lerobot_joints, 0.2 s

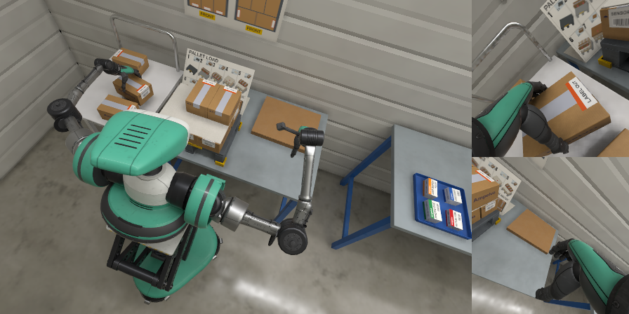R joints 132 98 -78 113 -90 94 -161, 415 -447 367, -1 0 -100, 100 -7 -1, 80, tips 15 -1 125, 21 94 126, 4 94 125, -12 95 122, -27 96 107. L joints 86 67 -72 64 94 -53 -19, 639 497 115, 1 0 -100, -98 19 -1, 96, tips 16 16 121, 21 -111 120, 4 -111 123, -12 -111 120, -28 -104 102. Torso joints 163. Base. Camera -207 -322 1160, 51 9 -85, 34 -94 11
{"right_j1.pos": 132.2, "right_j2.pos": 97.7, "right_j3.pos": -78.0, "right_j4.pos": 113.0, "right_j5.pos": -89.8, "right_j6.pos": 94.4, "right_j7.pos": -161.3, "right_grip.pos": 83, "right_thumb_x.pos": 15.1, "right_thumb_y.pos": -0.7, "right_thumb_z.pos": 124.5, "right_index_x.pos": 20.9, "right_index_y.pos": 94.3, "right_index_z.pos": 125.6, "right_middle_x.pos": 4.0, "right_middle_y.pos": 94.2, "right_middle_z.pos": 125.1, "right_ring_x.pos": -12.5, "right_ring_y.pos": 94.7, "right_ring_z.pos": 121.8, "right_little_x.pos": -27.3, "right_little_y.pos": 95.7, "right_little_z.pos": 106.7, "left_j1.pos": 86.4, "left_j2.pos": 67.1, "left_j3.pos": -72.3, "left_j4.pos": 64.2, "left_j5.pos": 94.2, "left_j6.pos": -53.1, "left_j7.pos": -18.5, "left_grip.pos": 100, "left_thumb_x.pos": 15.9, "left_thumb_y.pos": 16.0, "left_thumb_z.pos": 121.0, "left_index_x.pos": 21.2, "left_index_y.pos": -111.4, "left_index_z.pos": 120.1, "left_middle_x.pos": 4.1, "left_middle_y.pos": -110.7, "left_middle_z.pos": 123.2, "left_ring_x.pos": -12.3, "left_ring_y.pos": -110.9, "left_ring_z.pos": 119.6, "left_little_x.pos": -28.1, "left_little_y.pos": -104.5, "left_little_z.pos": 102.1, "t1.pos": 163.0, "forward.pos": 0.0, "left.pos": 0.0, "turn_left.pos": 0.0}

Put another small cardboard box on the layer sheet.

{"right_j1.pos": 132.2, "right_j2.pos": 97.9, "right_j3.pos": -78.0, "right_j4.pos": 113.1, "right_j5.pos": -89.7, "right_j6.pos": 94.3, "right_j7.pos": -161.4, "right_grip.pos": 83, "right_thumb_x.pos": 15.0, "right_thumb_y.pos": -0.5, "right_thumb_z.pos": 124.5, "right_index_x.pos": 20.8, "right_index_y.pos": 94.5, "right_index_z.pos": 125.6, "right_middle_x.pos": 4.0, "right_middle_y.pos": 94.4, "right_middle_z.pos": 125.1, "right_ring_x.pos": -12.5, "right_ring_y.pos": 94.9, "right_ring_z.pos": 121.8, "right_little_x.pos": -27.2, "right_little_y.pos": 95.7, "right_little_z.pos": 106.8, "left_j1.pos": 88.4, "left_j2.pos": 68.6, "left_j3.pos": -73.4, "left_j4.pos": 70.3, "left_j5.pos": 87.7, "left_j6.pos": -53.5, "left_j7.pos": -6.2, "left_grip.pos": 100, "left_thumb_x.pos": 12.0, "left_thumb_y.pos": -4.0, "left_thumb_z.pos": 124.0, "left_index_x.pos": 20.9, "left_index_y.pos": -98.2, "left_index_z.pos": 124.0, "left_middle_x.pos": 3.9, "left_middle_y.pos": -99.7, "left_middle_z.pos": 125.0, "left_ring_x.pos": -12.5, "left_ring_y.pos": -105.6, "left_ring_z.pos": 121.2, "left_little_x.pos": -28.1, "left_little_y.pos": -104.5, "left_little_z.pos": 102.5, "t1.pos": 163.2, "forward.pos": 0.0, "left.pos": 0.1, "turn_left.pos": 0.0}
